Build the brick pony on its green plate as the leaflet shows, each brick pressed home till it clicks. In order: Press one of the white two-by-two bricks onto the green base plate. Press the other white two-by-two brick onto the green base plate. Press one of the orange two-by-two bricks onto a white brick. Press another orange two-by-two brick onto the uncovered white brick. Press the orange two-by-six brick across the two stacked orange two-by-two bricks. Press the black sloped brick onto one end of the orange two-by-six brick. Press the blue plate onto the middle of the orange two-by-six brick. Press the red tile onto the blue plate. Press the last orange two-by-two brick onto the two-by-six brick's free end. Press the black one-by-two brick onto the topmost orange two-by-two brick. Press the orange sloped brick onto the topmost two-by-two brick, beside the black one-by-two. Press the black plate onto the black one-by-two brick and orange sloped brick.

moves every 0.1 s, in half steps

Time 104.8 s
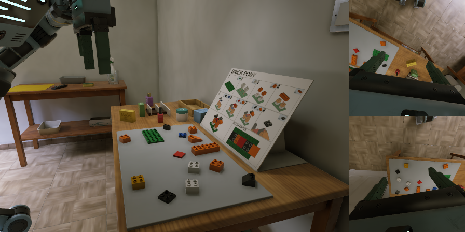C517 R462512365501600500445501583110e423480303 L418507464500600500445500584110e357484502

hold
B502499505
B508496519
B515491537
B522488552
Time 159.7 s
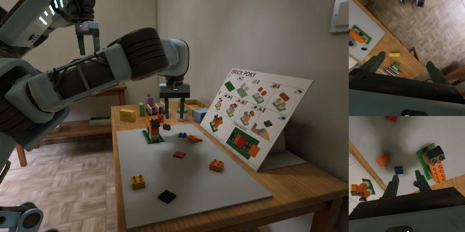C517 R503565450500600500400500492044e486505377 L412507492500600500423500564110e343484510

R542558518502524499500
R525550510501518497500
R513538506501514497500
R507522503
R502508499500502500500
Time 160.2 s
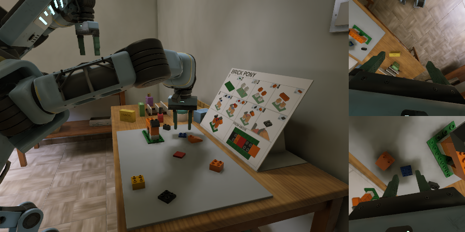C517 R511578454500600500401500511044e487510382 L412507492500600500423500564110e343484510

hold
hold
hold
R500520500
R500540500
R499538498
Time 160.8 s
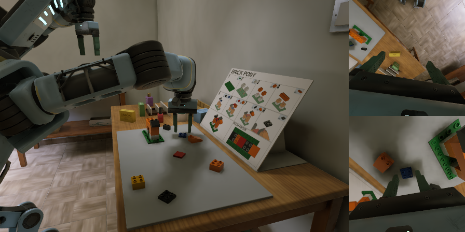C517 R511582454500600500401500511044e488512382 L412507492500600500423500564110e343484510

R500522500
R500510500
hold
hold
R500500500500500500475
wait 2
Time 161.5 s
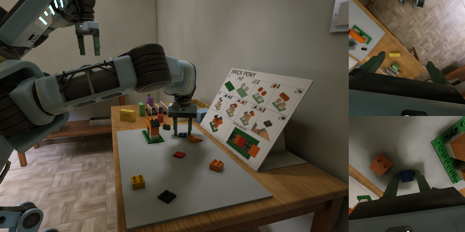C517 R511585454500600500401500511044e488513382 L412507492500600500423500564110e343484510

hold
hold
hold
hold
hold
R500474500
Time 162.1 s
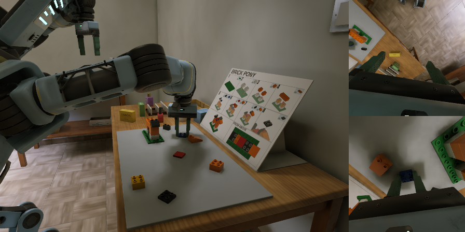C517 R511585453500600500401500511031e488513382 L412507492500600500423500564110e343484510

R497448499500498500500
R486434500500490500500
R467434497500482500500
R448434498500476500500
R434438497500472500500e493476478
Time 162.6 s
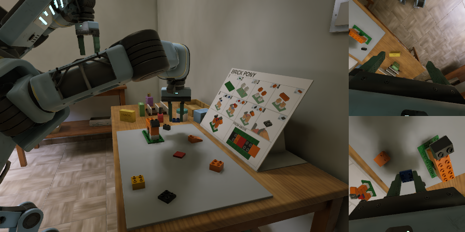C517 R502567453501600500400501496031e486505378 L412507492500600500423500564110e343484510

R422446498498472501500
R417458497499472503500
R421486496499474503500
R431512497500476500500
R453528497500482500500
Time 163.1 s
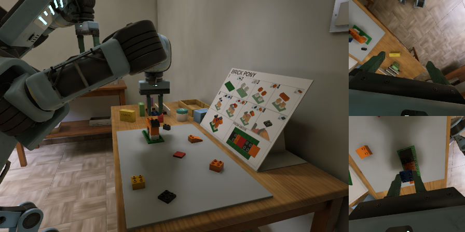C517 R482563452501600500404501472031e485501375 L412507492500600500423500564110e343484510

R476532499501488502500
R492522498501494502500
hold
R500500500
hold
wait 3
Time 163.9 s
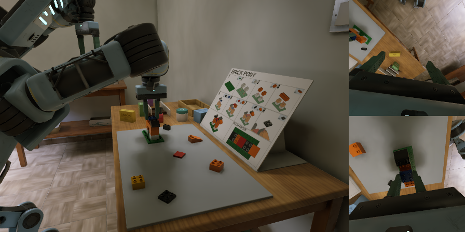C517 R481566452500600500405500468031e485502375 L412507492500600500423500564110e343484510

R500512500
R500520500
R503514498
R505502497
R503502501
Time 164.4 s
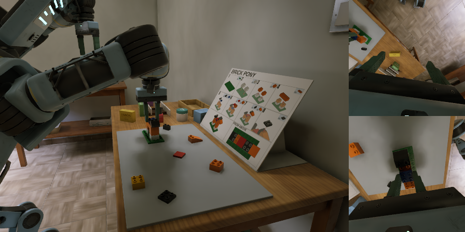C517 R481569451500600500405500468031e486503375 L412507492500600500423500564110e343484510

R499502506
R496502505
R495502503
R498502497
R501504494
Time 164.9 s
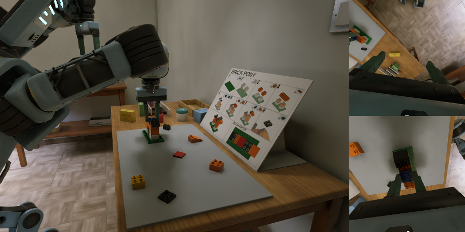C517 R480569452500600500405500468031e485503375 L412507492500600500423500564110e343484510

R502518496
R501532502
R501530502
R501526502
R503510501
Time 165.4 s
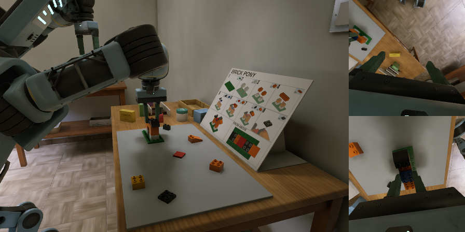C517 R481569452500600501405501468031e486503375 L411507492500600500423500564110e343484510

R502496499
hold
R500502500
hold
hold
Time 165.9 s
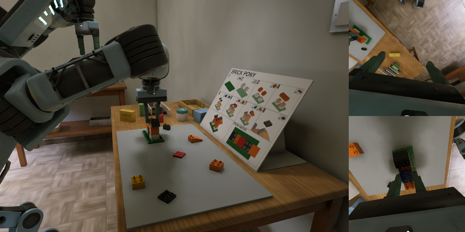C517 R481569452500600501405500468031e486503375 L412507492500600500423500564110e343484510

hold
R501502502498498501514
hold
hold
hold
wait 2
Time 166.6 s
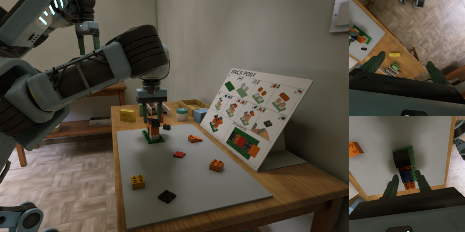C517 R481570452500600500405500467045e486503376 L412507492500600500423500564110e343484510

R500478500
R501456497
R510450482500490500500e498492478
R522460464500478500500e503504460
R535478447500470500500e505514445
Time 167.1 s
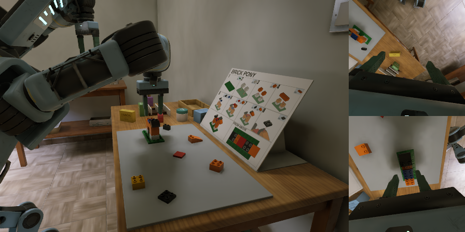C517 R483560448500600500408500460045e485502371 L412507492500600500423500564110e343484510

R541496435500466500500e505524435
R545512430500466500500
R545520430500466500500
R544526431500466500500
R541530435500466500500
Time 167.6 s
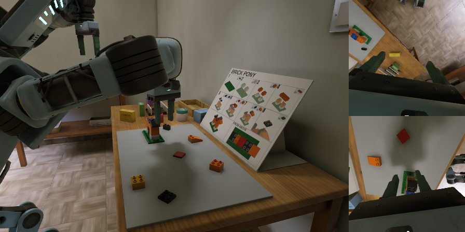C517 R494562432500600500424500436045e486510353 L412507492500600500423500564110e343484510

R540536436500466500500
R539540439499468498500
R536542446499470498500
R530542454500472500500
R522536467500478500500
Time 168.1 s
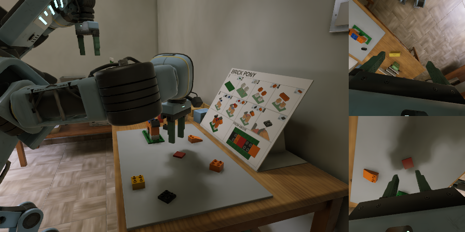C517 R505574415500600500448500414045e484520340 L412507492500600500423500564110e343484510

R513528480500484500500
R505518490
hold
hold
hold
hold
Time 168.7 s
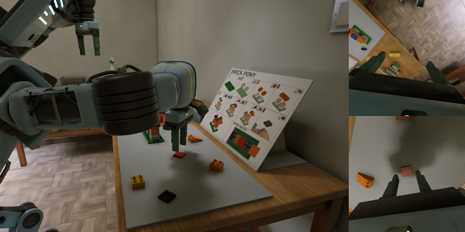C517 R507578412500600500454500411045e484522338 L412507492500600500423500564110e343484510

R501520502
R499540503
R500538500498498501500
R499522498
R500510500
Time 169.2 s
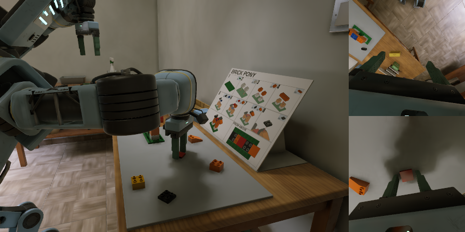C517 R507585412500600500455499411045e484523339 L412507492500600500423500564110e343484510

hold
hold
R500500500500500500475
hold
hold
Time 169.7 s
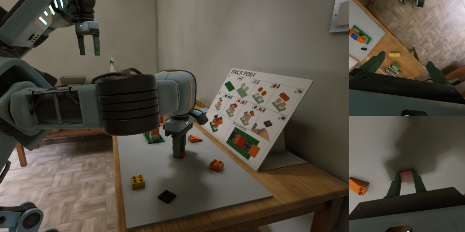C517 R507585412500600500455500411031e484523339 L412507492500600500423500564110e343484510

hold
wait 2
R500474500
R498450504500502500500
R489440519502512499500e502486511
R478444536500522500500e506478525
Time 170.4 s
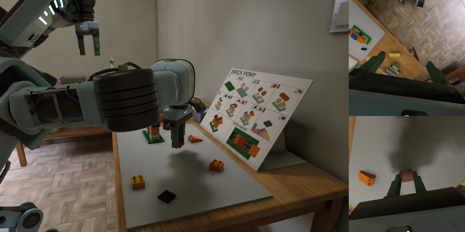C517 R506577414500600501452500412031e484521339 L412507492500600500423500564110e343484510

R469446548498530501500e509466540
R463444557499532498500e507456548
R459446562500534500500e506456553
R459450565500534500500e504458557
R458456568500534500500
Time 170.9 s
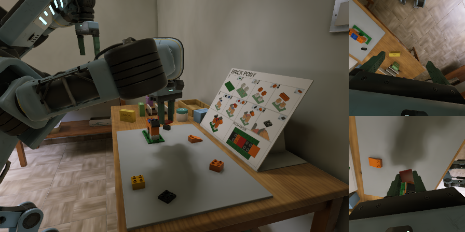C517 R496562429500600500428500431031e486510352 L412507492500600500423500564110e343484510

R457462570500534500500
R454472573500534500500
R454488573500532500500
R459514562500530500500
R468534549503528501500
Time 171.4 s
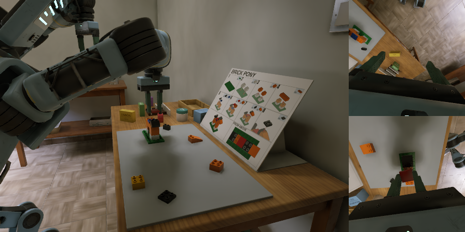C517 R484557447500600499410500456031e484500371 L412507492500600500423500564110e343484510

R482542531503522501500
R491536515500514500500
R496520505500508500500
hold
hold
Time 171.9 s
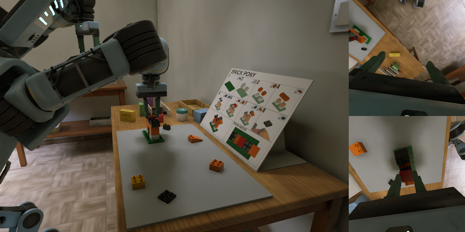C517 R481565452500600500406500467031e485501375 L412507492500600500423500564110e343484510

R500500500
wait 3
R500510500
R502518499e507516500
R501514494e506512494
R500504493
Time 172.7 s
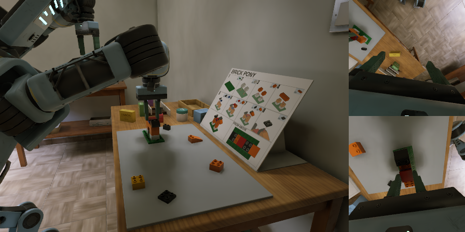C517 R481567451500600500406500467031e485503375 L412507492500600500423500564110e343484510

R499502498
R497502507
R500502507
R503500505
R503500498
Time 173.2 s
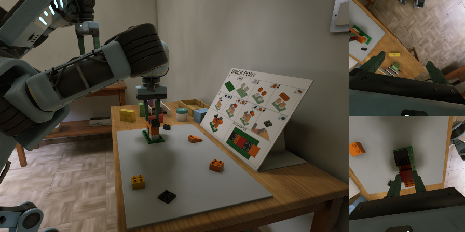C517 R481567452500600500406500467031e485503375 L412507492500600500423500564110e343484510

R501504494
R500518496
R497530499
R498530501
R500526500
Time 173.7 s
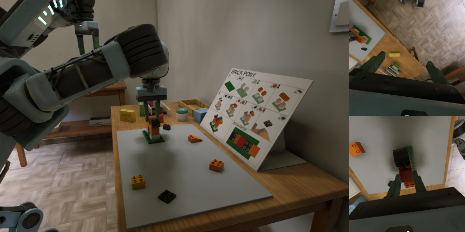C517 R481568451501600501406501467031e486503375 L412507492500600500423500564110e343484510

R500514500
R500504500
R500500500
hold
hold
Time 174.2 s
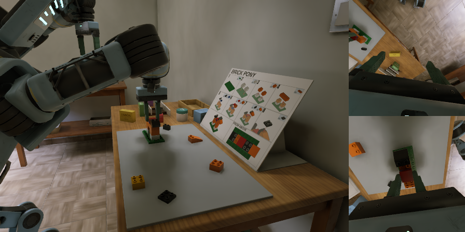C517 R481568452500600500406500467031e485503375 L412507492500600500423500564110e343484510

R497500499500500500511
hold
R500500500
hold
R500498500
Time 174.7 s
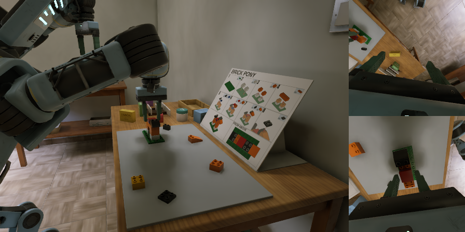C517 R481568451500600500406500467042e485503375 L412507492500600500423500564110e343484510

R503486501
R503476501
R502480499
R500492500
hold
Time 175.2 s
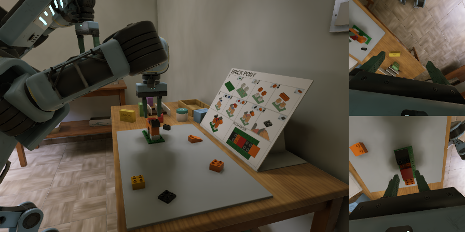C517 R481564451500600500406500467042e485501375 L412507492500600500423500564110e343484510

R500502500500500500472
hold
R500500500
hold
R500502500
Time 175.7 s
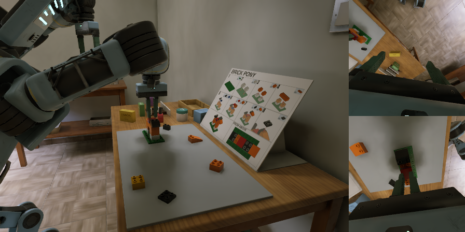C517 R481564451500600500406500467014e485501375 L412507492500600500423500564110e343484510

R500512500
R500522500
R500526500
R500526500
R500528500
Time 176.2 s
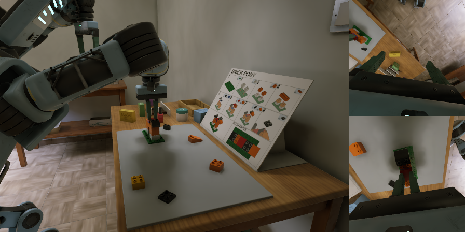C517 R481566451501600501406501467014e485502375 L411507492500600500423500564110e343484510

hold
R502516499
R502506499
R500504500
R500502500
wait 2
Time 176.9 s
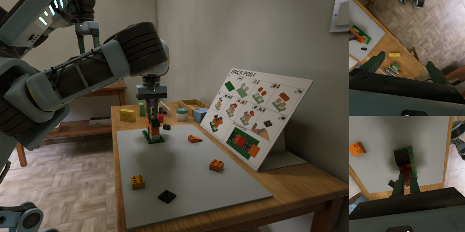C517 R481566451500600500406500467014e485502375 L412507492500600500423500564110e343484510

R500488500
R504472495500498500500
R523464473500490500500
R545470447500484500531e506514446
R560490430500480500500e509528432
